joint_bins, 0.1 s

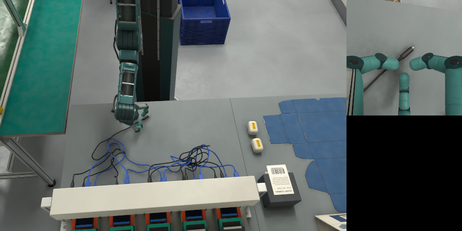R joints -19 15 58 -14 -104 -76, 309 116 29, -44 30 -85, 14 95 26, 21, tips 0 -19 137, 16 9 136, -16 9 137. Torso joints 825. Base. Camera 868 428 1086, -50 -15 -85, -35 94 4

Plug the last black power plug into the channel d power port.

126 129 119 129 135 131 36 128 128 128 128 128 128 128 128 128 128 128 128 128
